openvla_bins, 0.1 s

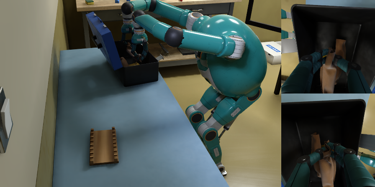R -69 -300 1827, 4 85 52, 94 -21 28, 0, tips 0 -9 146, 12 4 147, -12 4 145. L -2 -209 1670, 4 86 51, -94 21 -29, 0, tips 0 12 146, 12 -4 147, -12 -4 147. Base. Camera 788, 0 -86 -51

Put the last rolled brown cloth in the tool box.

128 133 131 128 128 128 0 128 128 128 128 128 128 128 128 128 129 133 132 130 129 127 0 128 128 128 128 128 128 128 128 128 128 128 128
